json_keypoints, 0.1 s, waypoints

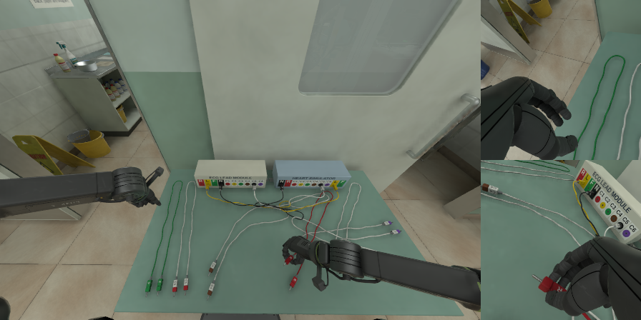R 279 -166 74, -17 11 -98, 79 60 -7, 8, tips 13 29 104, 20 49 105, 6 49 105, -9 35 48, -18 35 43. L 433 310 173, 1 -30 -95, -48 -84 26, 19, tips 12 -23 104, 20 -55 105, 5 -55 106, -8 -34 55, -18 -33 50. Base. Camera 134 1 694, 70 0 -71, 1 -100 0
{"right": {"points": [299.8, -179.6, 191.7, 268.3, -174.8, 75.2, 290.5, -157.9, 73.2], "thumb": [12.9, 28.7, 104.4], "index": [20.2, 49.4, 105.3], "middle": [5.7, 49.2, 105.4], "ring": [-8.7, 34.7, 47.9], "little": [-18.1, 34.5, 43.2]}, "left": {"points": [432.6, 345.5, 287.2, 424.1, 293.3, 177.7, 442.8, 325.9, 167.6], "thumb": [12.3, -23.5, 104.2], "index": [20.1, -54.7, 105.1], "middle": [5.4, -55.3, 105.6], "ring": [-8.2, -34.0, 55.3], "little": [-17.6, -32.6, 50.1]}, "base": [0.0, 0.0, 0.000]}

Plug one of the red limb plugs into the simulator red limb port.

{"right": {"points": [327.6, -188.8, 191.5, 295.0, -178.1, 76.1, 313.0, -169.7, 73.5], "thumb": [14.7, 46.3, 97.9], "index": [18.6, 40.9, 102.4], "middle": [4.4, 41.3, 101.8], "ring": [-8.9, 34.8, 47.9], "little": [-17.9, 35.0, 42.6]}, "left": {"points": [432.3, 345.5, 286.9, 424.1, 293.1, 177.5, 443.0, 326.2, 167.4], "thumb": [12.0, -23.6, 104.5], "index": [19.8, -55.0, 105.5], "ring": [-8.3, -33.9, 54.3], "little": [-17.8, -32.9, 49.8]}, "base": [0.0, 0.2, 0.000]}
